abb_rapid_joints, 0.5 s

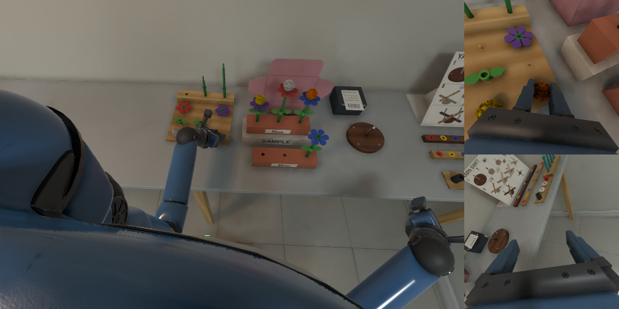R joints 30 -15 128 0 -58 -158, 454 -431 962, 71 -41 -57, -65 -70 -30, 94. L joints 17 -2 99 23 -60 145, 558 283 832, 67 -15 -73, -22 -98 0, 31. Torso joints 695. Base. Camera 91 26 1604, 45 19 -87, 39 -92 0
T_ROB_R: MoveAbsJ [30.0,-14.9,128.1,0.1,-58.3,-158.3], vmax, fine, tool0;
T_ROB_R: g_MoveTo 94.0;
T_ROB_L: MoveAbsJ [17.1,-2.0,98.7,23.2,-59.7,145.0], vmax, fine, tool0;
T_ROB_L: g_MoveTo 31.2;
Set_torso [695.1];
Set_base [0.0,0.0,0.0];

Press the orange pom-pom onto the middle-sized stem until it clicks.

T_ROB_R: MoveAbsJ [30.1,-14.9,128.2,0.1,-58.3,-158.3], vmax, fine, tool0;
T_ROB_L: MoveAbsJ [15.2,-3.1,111.5,21.6,-70.9,149.1], vmax, fine, tool0;
T_ROB_L: g_MoveTo 0.0;
